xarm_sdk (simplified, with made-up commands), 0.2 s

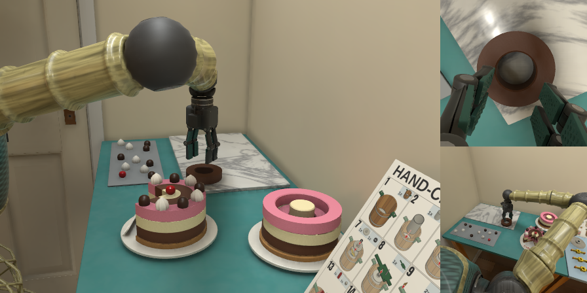R 684 -245 82, -1 0 -100, 43 -90 0, 55. Camera 105 -1199 481, 53 79 -32, 83 -55 2
arm.set_servo_cartesian([684.3, -244.6, 82.5, -179.8, 0.3, 25.4])
arm.set_gripper_position(419)

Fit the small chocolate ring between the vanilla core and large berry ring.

arm.set_servo_cartesian([684.2, -214.7, 72.1, -179.6, 0.1, 25.4])
